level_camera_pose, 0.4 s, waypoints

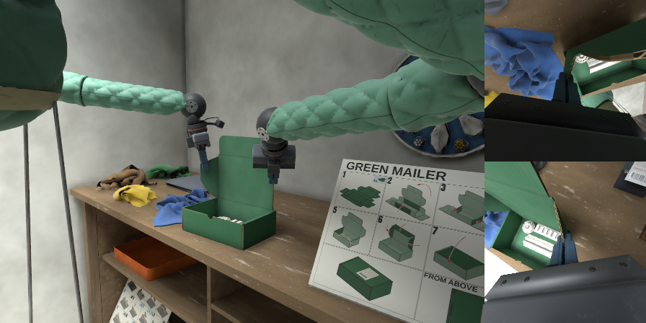R 90 194 934, 6 76 64, 100 0 -9, 2. L -125 191 1117, 18 98 6, 29 0 -96, 2. Base. Camera 379, 0 15 99, 100 -1 0
R523548484506576564600500491002 L469548529518598506529500404002 B500500500

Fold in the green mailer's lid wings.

R518550484528572563592498462000 L469549524519597515556502417000 B500500501
